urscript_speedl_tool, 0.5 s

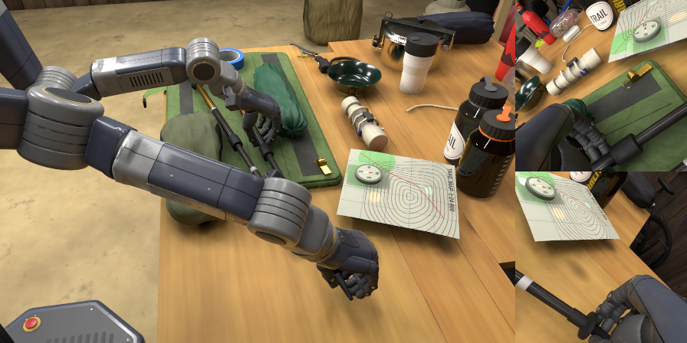R 126 590 417, 1 100 0, 95 0 32, 8, tips 14 35 123, 20 59 125, 4 59 124, -12 57 122, -28 57 109. L 4 587 784, 0 100 0, -95 0 -32, 12, tips 14 -32 124, 20 -59 125, 4 -59 125, -13 -59 122, -28 -55 109. Camera 634, -1 65 76, 100 1 0

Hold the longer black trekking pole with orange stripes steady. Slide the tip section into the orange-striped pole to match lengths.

speedl(in_tool([0.149, -0.001, 0.000, 0.00, 0.00, 0.00]), a=5) # right
rq_move(255) # right
set_thumb([0.000, 0.001, -0.002]) # right
set_index([-0.001, -0.001, 0.000]) # right
set_middle([0.000, -0.002, 0.000]) # right
set_ring([0.000, 0.000, 0.000]) # right
set_little([0.000, 0.000, 0.000]) # right
speedl(in_tool([0.000, 0.000, 0.000, 0.00, 0.00, 0.00]), a=5) # left
rq_move(255) # left
set_thumb([0.001, -0.002, 0.000]) # left
set_index([0.000, 0.000, 0.000]) # left
set_middle([0.000, 0.000, 0.000]) # left
set_ring([0.000, 0.000, 0.000]) # left
set_little([0.000, 0.000, 0.000]) # left
